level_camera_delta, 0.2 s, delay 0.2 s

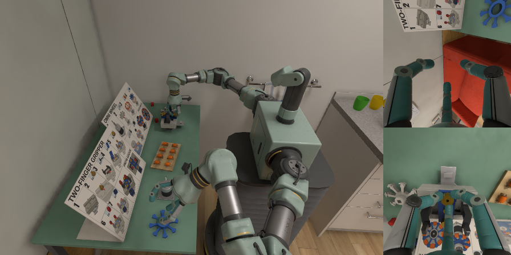R -85 806 1142, 0 100 0, -50 0 -87, 18, tips 0 -17 146, 17 5 146, -12 12 146. L -77 611 366, -69 71 -15, 58 67 47, 59, tips 0 38 146, 32 -19 147, -32 -19 147. Base. Camera 1711, 2 62 78, 100 -3 0

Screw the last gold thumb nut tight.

R500498499500514501485t500523487i468492480m521477481 L500500500500500500501t500500500i500500500m500500500 B500500500
